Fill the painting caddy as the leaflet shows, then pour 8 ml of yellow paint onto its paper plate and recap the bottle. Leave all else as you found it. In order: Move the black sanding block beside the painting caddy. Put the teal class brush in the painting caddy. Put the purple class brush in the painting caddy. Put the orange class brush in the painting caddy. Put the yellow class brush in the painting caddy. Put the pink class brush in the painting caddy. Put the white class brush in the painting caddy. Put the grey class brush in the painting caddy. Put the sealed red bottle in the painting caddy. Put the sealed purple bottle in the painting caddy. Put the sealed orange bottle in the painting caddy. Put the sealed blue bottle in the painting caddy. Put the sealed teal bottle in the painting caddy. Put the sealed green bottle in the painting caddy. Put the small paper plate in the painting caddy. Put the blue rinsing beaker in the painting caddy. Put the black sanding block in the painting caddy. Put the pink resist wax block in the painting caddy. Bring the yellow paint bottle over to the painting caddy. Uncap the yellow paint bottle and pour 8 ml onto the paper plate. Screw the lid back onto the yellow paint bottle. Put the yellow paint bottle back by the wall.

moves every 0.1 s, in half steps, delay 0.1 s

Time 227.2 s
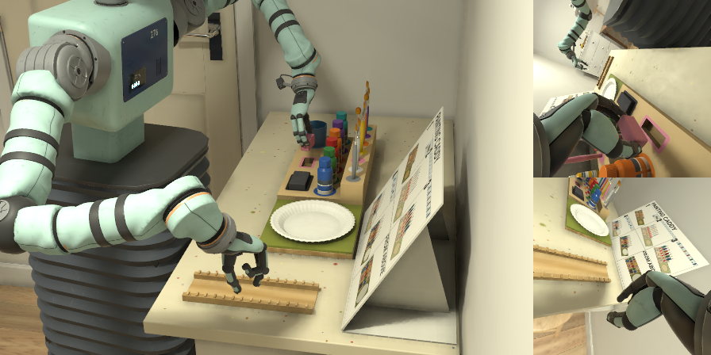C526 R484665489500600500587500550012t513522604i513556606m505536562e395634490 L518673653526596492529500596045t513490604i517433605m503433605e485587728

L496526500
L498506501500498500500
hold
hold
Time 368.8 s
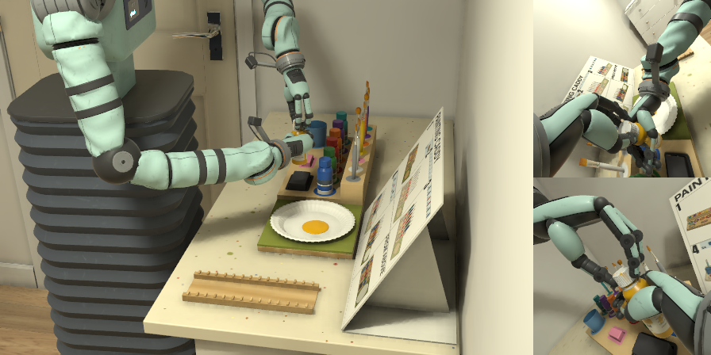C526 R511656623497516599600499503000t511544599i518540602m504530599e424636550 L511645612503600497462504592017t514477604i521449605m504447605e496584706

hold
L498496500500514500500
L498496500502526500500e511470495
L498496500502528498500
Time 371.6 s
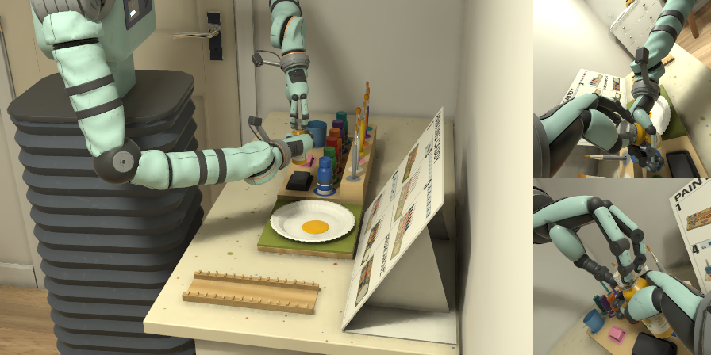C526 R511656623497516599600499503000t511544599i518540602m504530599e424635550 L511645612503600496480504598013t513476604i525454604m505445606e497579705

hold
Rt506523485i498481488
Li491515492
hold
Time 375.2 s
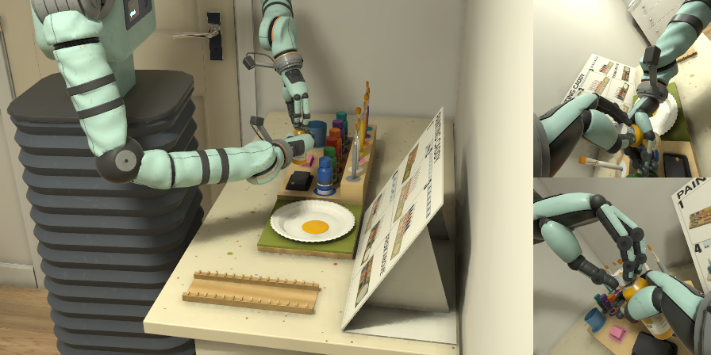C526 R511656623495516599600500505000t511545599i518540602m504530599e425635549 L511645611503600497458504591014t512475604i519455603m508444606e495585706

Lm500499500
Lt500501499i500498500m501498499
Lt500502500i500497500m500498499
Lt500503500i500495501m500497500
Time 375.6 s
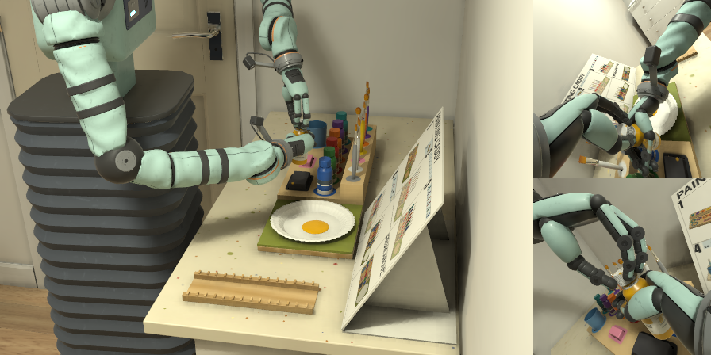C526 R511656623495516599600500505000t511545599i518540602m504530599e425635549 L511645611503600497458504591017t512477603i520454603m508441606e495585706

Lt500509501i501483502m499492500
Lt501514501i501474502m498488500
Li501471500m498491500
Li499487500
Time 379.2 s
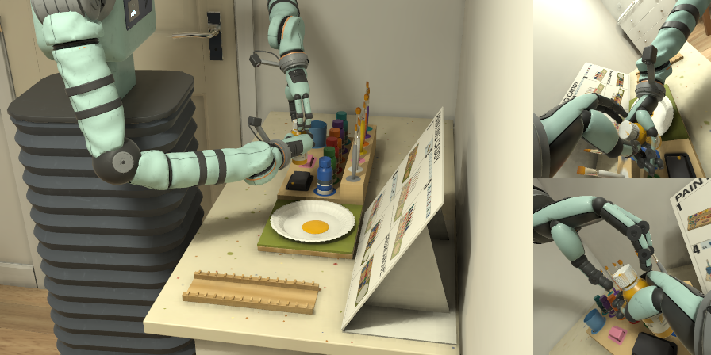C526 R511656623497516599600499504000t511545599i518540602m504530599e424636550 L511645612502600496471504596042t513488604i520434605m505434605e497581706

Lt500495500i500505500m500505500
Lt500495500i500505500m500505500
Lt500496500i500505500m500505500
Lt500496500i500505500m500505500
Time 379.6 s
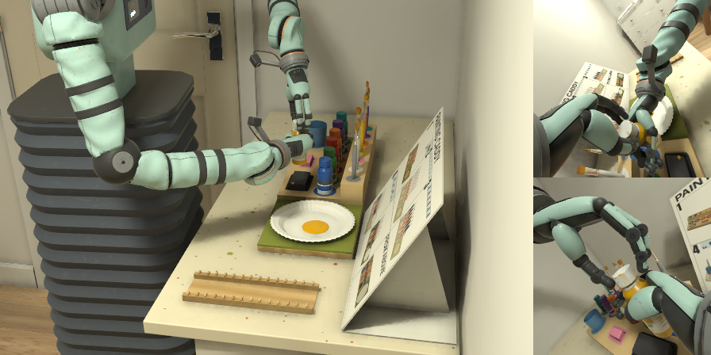C526 R511656623497516599600499504000t511545599i518540602m504530599e424636550 L511645612502600496471504596033t513483604i520438605m505439605e497581705

Li500505500m500505500
Lt500496500i500505500m500505500
Lt500496500i500505500m500505500
Lt500501500i500505500m500505500
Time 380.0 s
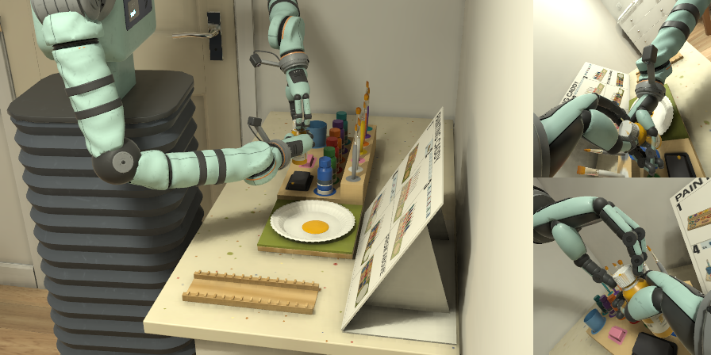C526 R511656623497516599600499504000t511545599i518540602m504530599e424636550 L511645612502600496471504596023t513480604i520444605m505444606e497581705

Lt500499500i500501500m500501500
Lt500492498i500503499m500503498
Lt501485496i499505498m500505497
Lt501482495i499507497m500507496
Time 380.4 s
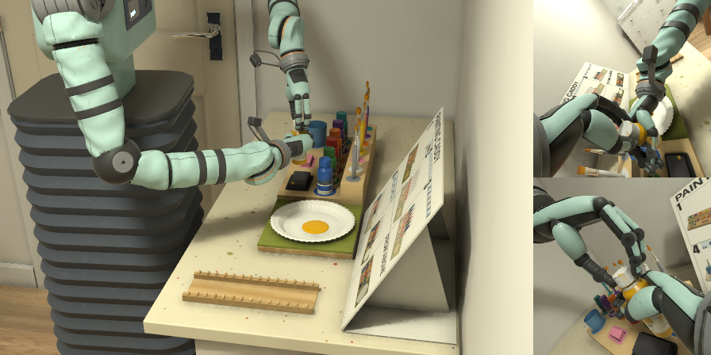C526 R511656623497516599600499504000t511545599i518540602m504530599e424636550 L511645612502600496471504596021t513480604i520446605m505446605e497581705

hold
Li499508498m500508497
hold
hold
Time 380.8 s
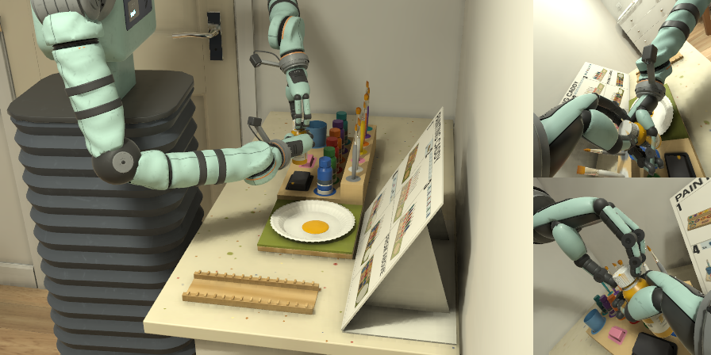C526 R511656623497516599600499504000t511545599i518540602m504530599e424636550 L511645612502600496471504596020t513478604i520446605m505446605e497581706

hold
hold
hold
hold
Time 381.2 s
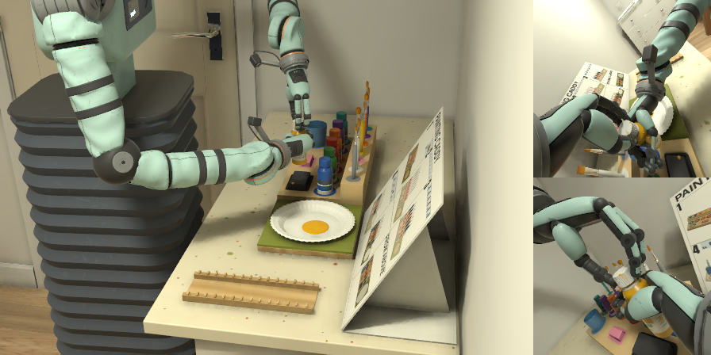C526 R511656623497516599600499504000t511545599i518540602m504530599e424636550 L511645612502600496471504596020t513479604i520447605m505446605e497581705

hold
Rt503512493i499490495m500499499
Rt500499500i500499500m500499500
Ri500501500m500501500
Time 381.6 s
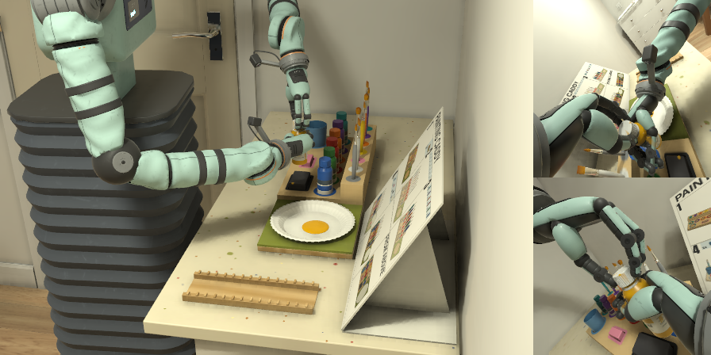C526 R511656623497516599600499504000t511544599i517541602m504530599e424636550 L511645612502600496471504596020t513479604i520447605m505446605e497581705

Rt500499500i501501500m500503501
Rt500499500i500501499m500504501
Rt500497500i500501499m500504501
Rt500485504i500510501m500517505
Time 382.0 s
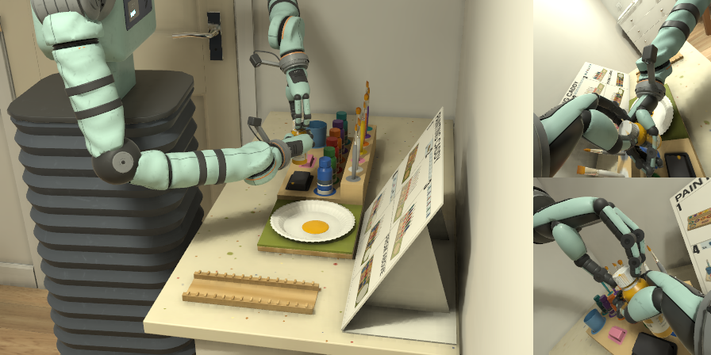C526 R511656623497516599600499504000t512543599i518545603m504531598e424636550 L511645612502600496471504596020t513479604i520447605m505446605e497581706

Rt501472505i500520502m500531507
Rt501460504i500529501m500537507
Rt500471502i499521501m498524504
Rt500488500i499509500m499513501
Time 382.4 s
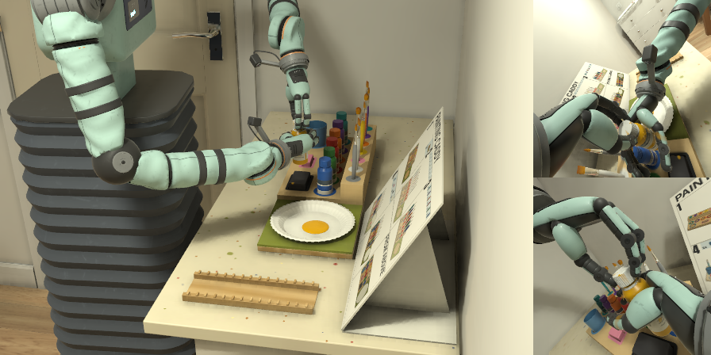C526 R511656623497516599600499504039t514514604i519568605m504562605e424636550 L511645612502600496471504596020t513479604i520447605m505446605e497581705

Ri500499501
R498494486t499501501i500497500
R499490462
R501488443
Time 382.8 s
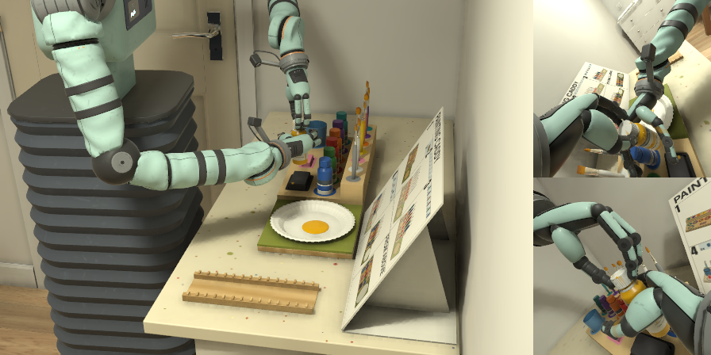C526 R511656620497516599600499504050t513508604i518571605m503570605e423636549 L511645612502600496471504596020t513479604i520447605m505446605e497581705

R502488433
R499486430
R493488430
R482488426500504500500
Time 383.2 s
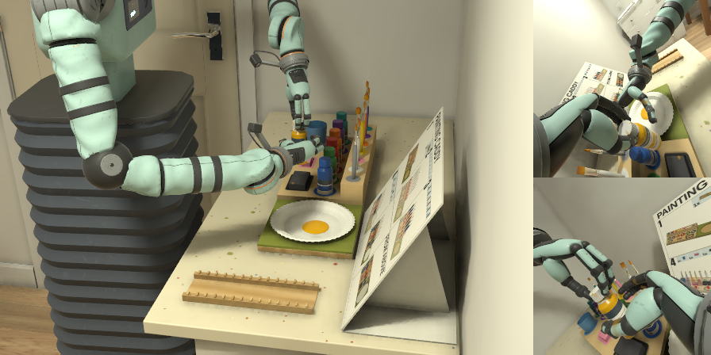C526 R511653605497516599600499504050t513508605i518570605m503570605e421634541 L511645611502600496471504596020t513479604i520447605m505446605e497581705

R469490419500510500500
R460492412500516500500
R456490411500518500500 Lt503484496m500507498
R457490413500518500500
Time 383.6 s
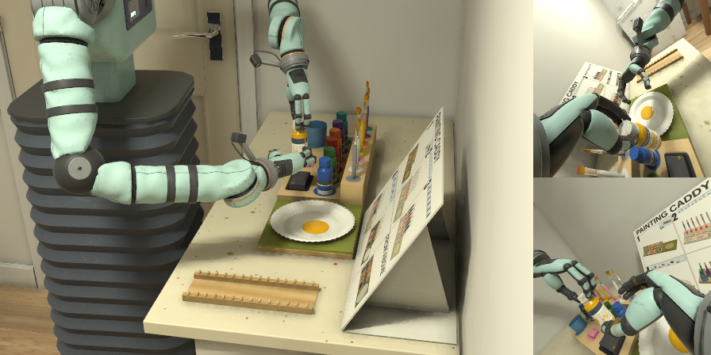C526 R505652587506517598600499494050t513508605i518570605m503570605e411632533 L511645611502600496471504596020t513479604i520447605m505446605e497581706

R459492413500520500500
R464494422500518500500
R470494437500514500500
R479494460500510500500
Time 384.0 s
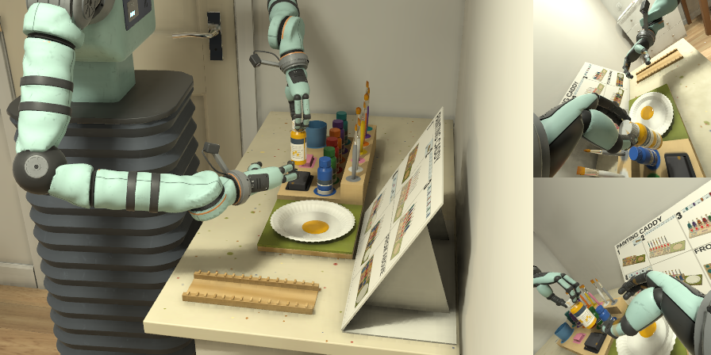C526 R497651569519518597598499481050t513508605i518570605m503570605e396628528 L511645611502600496471504596020t514478604i521446605m506446606e497581705

R490496483
hold
hold
hold
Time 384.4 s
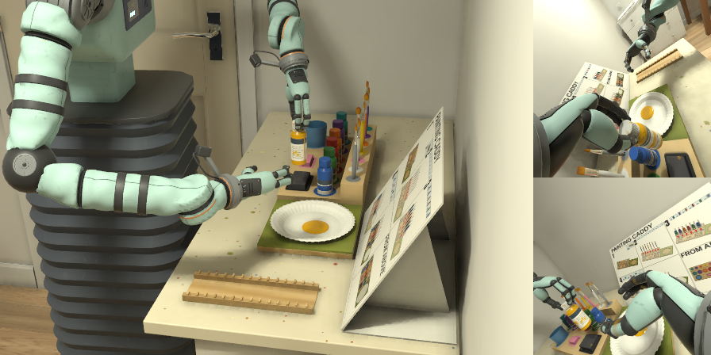C526 R495650565522518596597500478050t513508605i518570605m503570605e392627528 L511645611502600496471504596020t514478604i521446605m506446606e497581705

hold
hold
hold
hold
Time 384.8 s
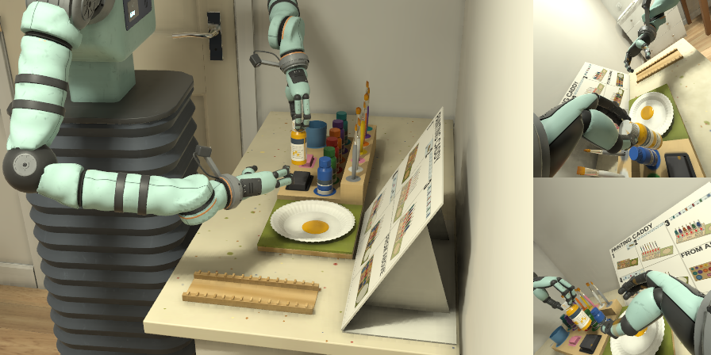C526 R495650565522518596597500478050t513508605i518570605m503570605e392627528 L511645611502600496471504596020t514478604i521446605m506446606e497581705

hold
hold
hold
hold
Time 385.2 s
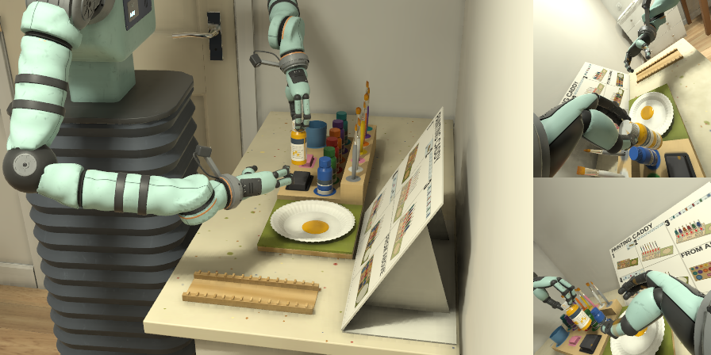C526 R495650565522518596598500478050t513508605i518570605m503570605e392627528 L511645611502600496471504596020t514478604i521446605m506446606e497581705

hold
hold
hold
B501497492
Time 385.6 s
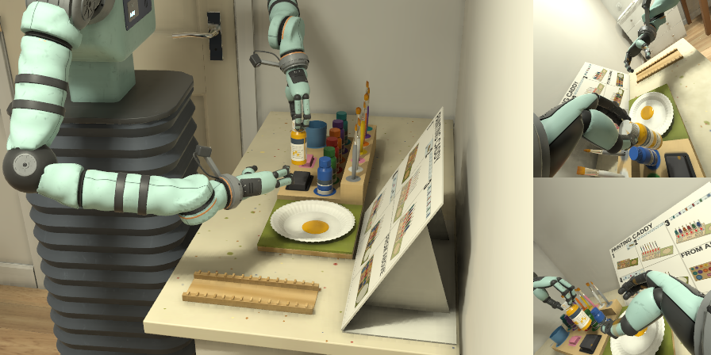C526 R495650565522518596598500478050t513508605i518570605m503570605e392627528 L511645611502600496471504596020t514478604i521446605m506446606e497581705

B502491476
B503485459
B504480448
B504479444
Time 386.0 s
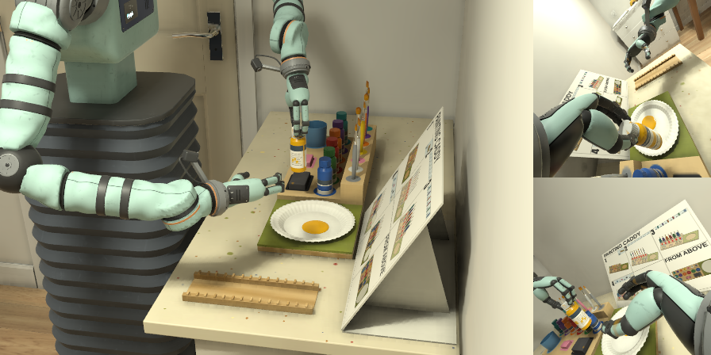C526 R489650554530518594595500469050t513508605i518570605m503570605e385627526 L510645599501600496480504598020t514478604i521446605m506446606e503581696

B503481449
Lt500484496i498509497m499508497 B503485461
R497494509500500500500 B502491478
hold
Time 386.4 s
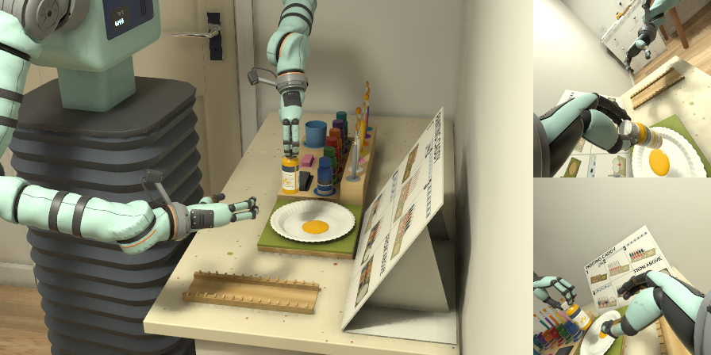C526 R478651534543517589590500456050t513508605i518570605m503570605e371627522 L505645575501600497493503600020t513478604i520446605m505446606e512581673

hold
hold
hold
hold
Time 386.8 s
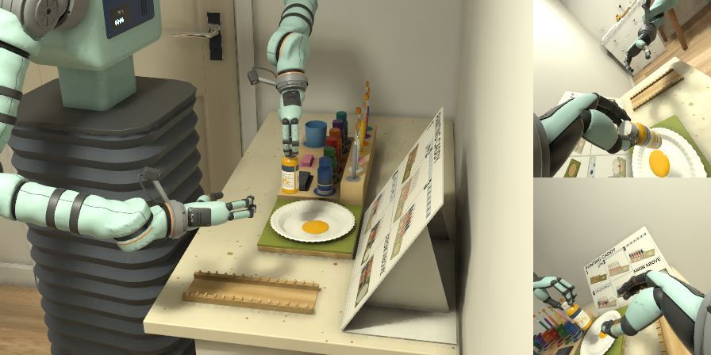C526 R478650535543517588590500456050t513508605i518570605m503570605e369627522 L505645577501600496494504600019t513478604i520447605m505446606e513581671

hold
hold
hold
hold
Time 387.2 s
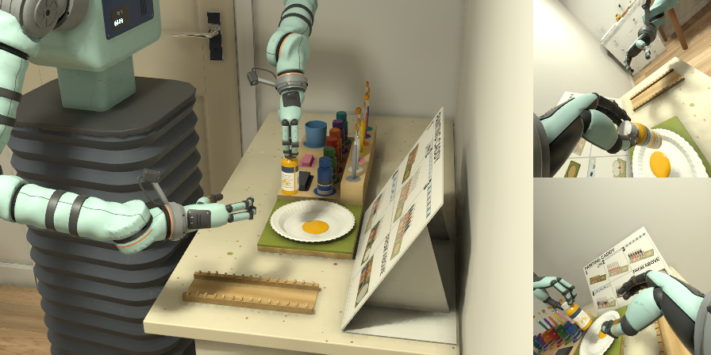C526 R478651534543517588590500456050t513508605i518570605m503570605e369627522 L505645576501600496494504600019t513478604i520447605m505446606e513581671

hold
hold
hold
hold
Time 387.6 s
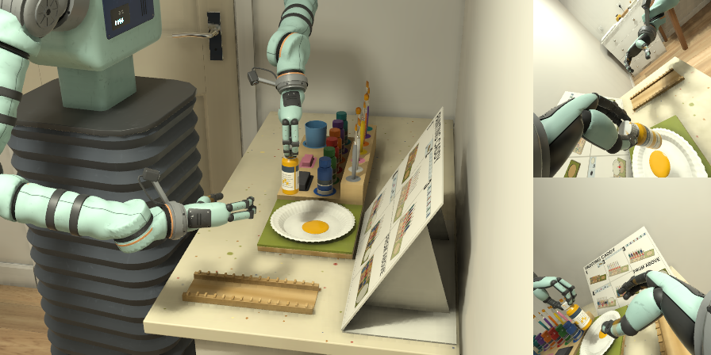C526 R478650534543517588590500456050t513508605i518570605m503570605e369627522 L505645576501600496494504600019t513478604i520447605m505446606e513581671

Lt503484495i499508497
hold
hold
hold
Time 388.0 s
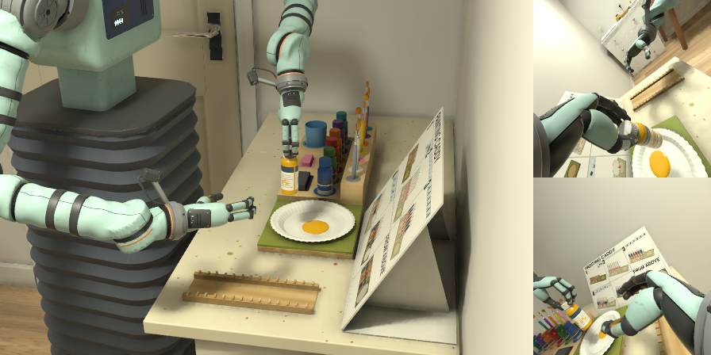C526 R478650534543517588590500456050t513508605i518570605m503570605e369627522 L505645576501600496494504600019t514478604i520446605m505446606e513581671

hold
hold
hold
hold
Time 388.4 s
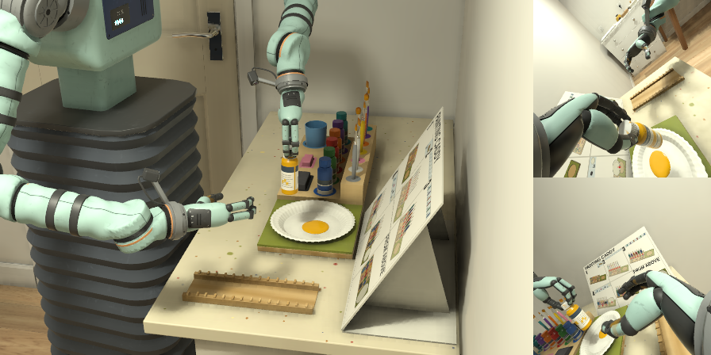C526 R478651534543517588590500456050t513508605i518570605m503570605e369627522 L505645576501600496494504600019t514478604i521446605m505446606e513581671

hold
Lt500485496
hold
R499496503e499504496 L498496501e502502499
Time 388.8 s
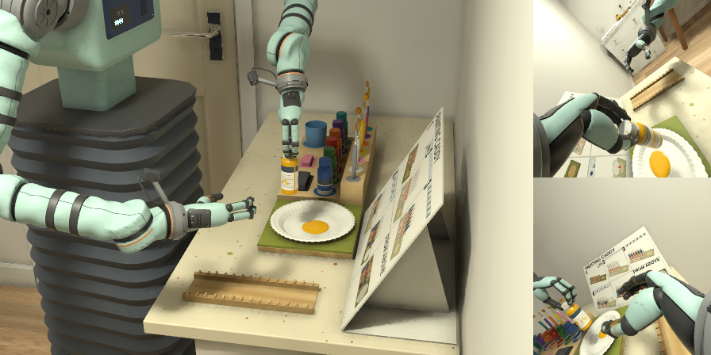C526 R478651534543517588590500456050t513508605i518570605m503570605e369627522 L505645576501600496494504600019t514478604i520446605m505446606e513581671

R499494503e496510491 Le504504500
Re494514485 L499496503e507508502
Re493516481 L499494503e508510504
Re492520479 Le510510503
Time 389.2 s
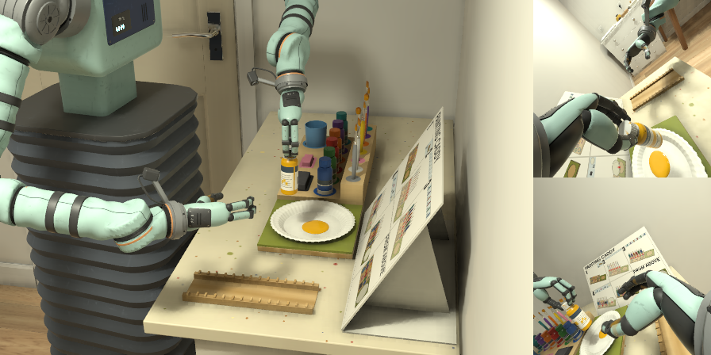C526 R478650534543517588590500456050t513508605i518570605m503570605e369629520 L505645576501600496493504600019t513478604i520447605m505446606e514582671

Re492522478 Le511512502
R498494501e493522475 Le511514502
Re495520474 Le511514502
Re495518476 Le511512500
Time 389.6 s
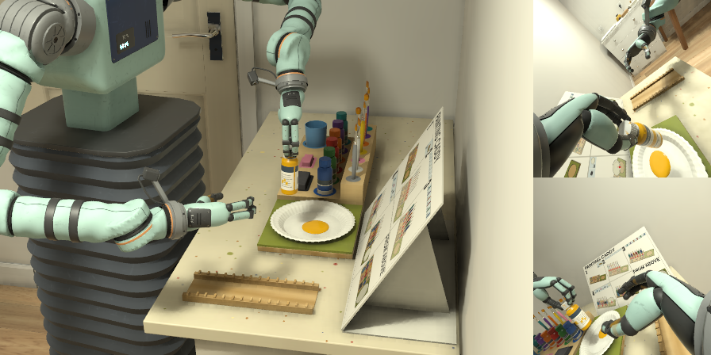C526 R478650534543518588590500456050t513508605i518570605m503570605e367633515 L505645576501600496493504600019t513478604i520447605m505446606e516585672

Re498518477 Le511512500
R499498503e499516479 Le509512501
Re500512483 Le508510499
Re500510487 L499498503e506508500
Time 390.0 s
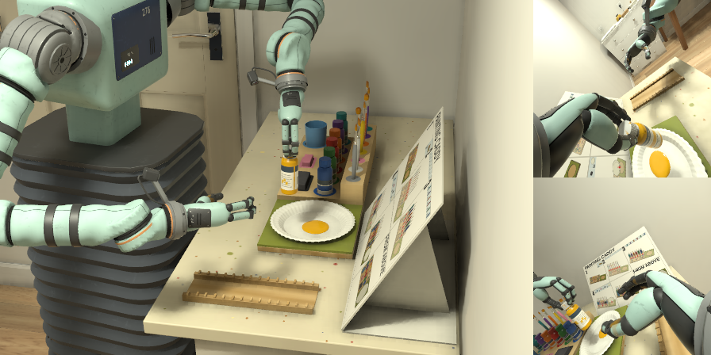C526 R478650534543518588590500456050t513508605i518570605m503570605e366637510 L505645576501600496493504600019t513478604i520447605m505446606e518588672

Le504506499
hold
R499498503
hold
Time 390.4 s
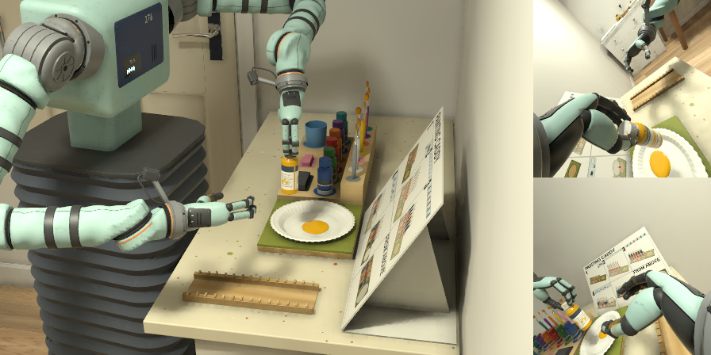C526 R478650534543517588590500456050t513508605i518570605m503570605e365638508 L505644576501600496494504600019t513478604i520447605m505446606e519589672

hold
hold
hold
L498464501500498500500
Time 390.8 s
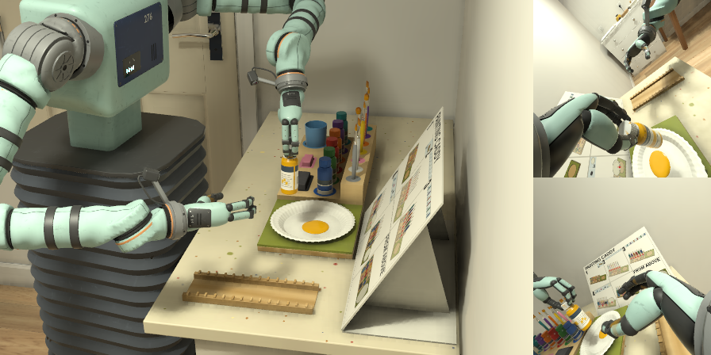C526 R478650534543517588590500456050t513508605i518570605m503570605e366638508 L505645576501600496494504600019t513478604i520447605m505446606e519589672

L499428503500494500500
L504408505500488500500
L514398508500484500500
L537408518501482502500
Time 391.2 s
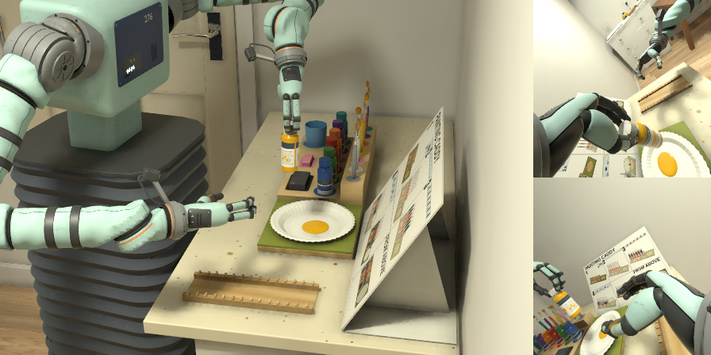C526 R478650534543517588590500456050t513508605i518570605m503570605e366638508 L506629576501600496487504599019t513478604i520447605m505446606e519580673

L563424530501480502500
L583454539502480499500
L595478543502480499500
L600492546500480500500
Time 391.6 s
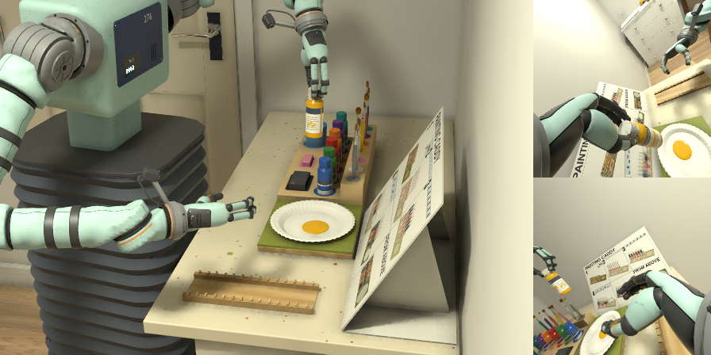C526 R478650534543517588590500456050t513508605i518570605m503570605e366638508 L521616583501600497472503596019t513478604i520447605m505446606e517569679

L600496546500480500500t502484496i498508498
L598498544502480499500
L598498544501482497500
L598498544499482498500
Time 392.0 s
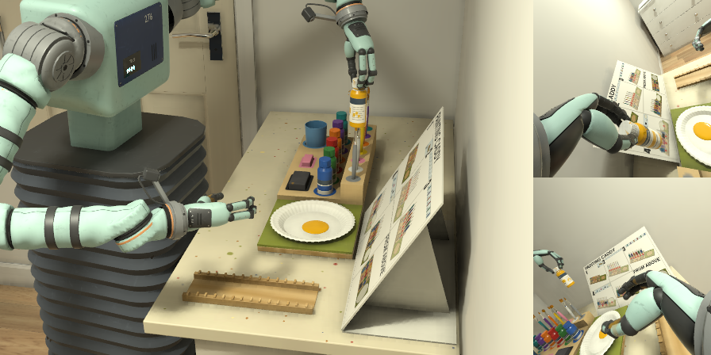C526 R478650534543517588590500456050t513508605i518570605m503570605e366638508 L544615592501600498458502591020t513478604i520446605m505446606e515571685

L598498544500480500500
L598498544502480499500
L598500544501480497500
L597510543501480497500
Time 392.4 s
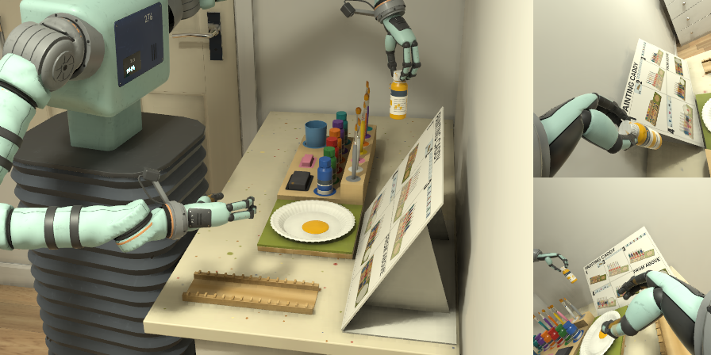C526 R478650534543517588590500456050t513508605i518570605m503570605e365638508 L566615602500600498446502584020t513478604i520446605m505446606e516573685

L592524540502480499500
L574552532501480497500
L552580523501480497500
L528596513501480497500
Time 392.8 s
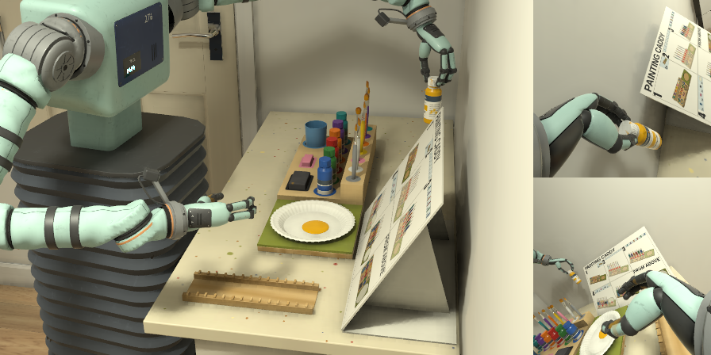C526 R478651534543517588590500456050t513508605i518570605m503570605e365638508 L585624609500600498434501575020t513478604i520446605m505446606e518578680

L508604504501480497500e505540485
L498608501501480497500e504540483
L496608500502480499500
L497604499500480500500
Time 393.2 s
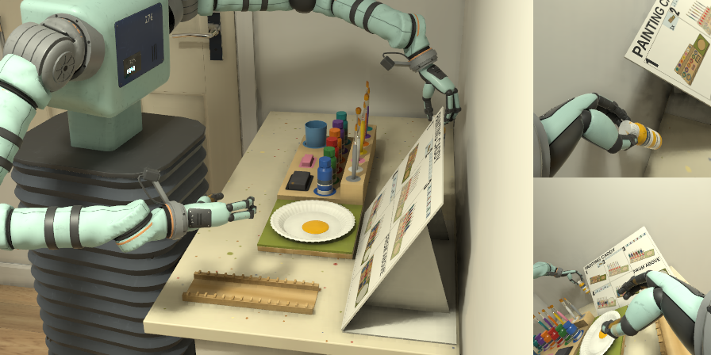C526 R478650534543517588590500456050t513508605i518570605m503570605e365638508 L588648611501600500423501564020t513478604i520446605m505446606e518588677

L497600497499484498500
L495576498499490498500
L496548500
L496532500
